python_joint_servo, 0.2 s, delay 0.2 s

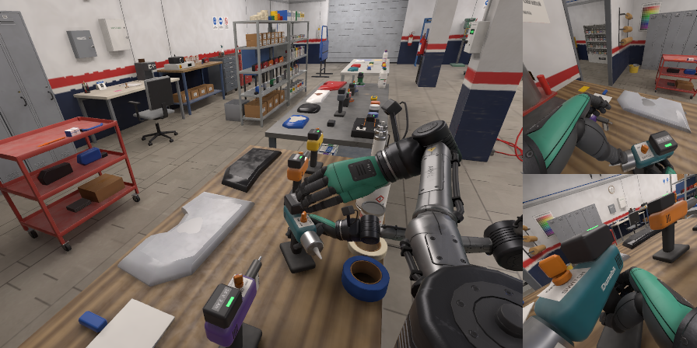R joints -1 10 -8 97 -15 -25 93, 567 -185 959, 69 54 -49, 66 -75 11, 32, tips 12 19 124, 21 65 125, 4 68 125, -13 68 122, -29 66 110. L joints 90 16 -85 112 35 -103 138, 472 -72 1217, 47 -37 -80, -75 -64 -14, 85, tips 15 4 125, 21 -97 126, 4 -96 126, -13 -97 122, -27 -96 106. Torso joints 400. Camera 393 415 1526, 36 -80 -48, -92 -39 -4
right.servo_j([-0.021, 0.173, -0.148, 1.701, -0.266, -0.442, 1.617])
right.gripper.move(0.032)
right.move_thumb(0.012, 0.019, 0.124)
right.move_index(0.021, 0.065, 0.125)
right.move_middle(0.004, 0.068, 0.125)
right.move_ring(-0.013, 0.068, 0.122)
right.move_little(-0.029, 0.066, 0.110)
left.servo_j([1.569, 0.275, -1.488, 1.958, 0.604, -1.797, 2.404])
left.gripper.move(0.085)
left.move_thumb(0.015, 0.004, 0.125)
left.move_index(0.021, -0.097, 0.126)
left.move_middle(0.004, -0.096, 0.126)
left.move_ring(-0.013, -0.097, 0.122)
left.move_little(-0.027, -0.096, 0.106)
torso.move(0.400)

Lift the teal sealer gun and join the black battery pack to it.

right.servo_j([-0.021, 0.175, -0.151, 1.706, -0.264, -0.453, 1.614])
right.gripper.move(0.047)
right.move_thumb(0.014, 0.013, 0.124)
right.move_index(0.022, 0.078, 0.125)
right.move_middle(0.004, 0.078, 0.125)
right.move_ring(-0.013, 0.078, 0.122)
right.move_little(-0.029, 0.080, 0.110)
left.servo_j([1.569, 0.275, -1.488, 1.959, 0.604, -1.797, 2.405])
left.gripper.move(0.086)
left.move_middle(0.004, -0.097, 0.126)
left.move_ring(-0.013, -0.098, 0.122)
left.move_little(-0.028, -0.097, 0.106)
